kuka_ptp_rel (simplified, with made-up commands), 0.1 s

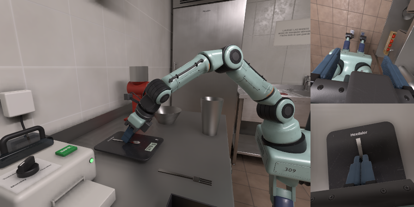R joints 52 24 7 74 -49 43 -111, 280 -714 936, 1 -58 -82, -100 -2 0, 5. L joints -66 33 -31 42 -5 115 36, 293 -51 1233, 0 0 -100, 0 -100 0, 94. Torso joints 296. Camera 750 -403 1194, -90 -37 -22, -38 93 -1

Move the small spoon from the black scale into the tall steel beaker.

R: PTP_REL {A1 0.90, A2 -2.03, A3 1.06, A4 -0.02, A5 2.72, A6 2.05, A7 -2.55}
R: GRIP(0.0)
L: PTP_REL {A1 -0.08, A2 -0.17, A3 -0.02, A4 0.26, A5 -0.05, A6 -0.11, A7 0.01}
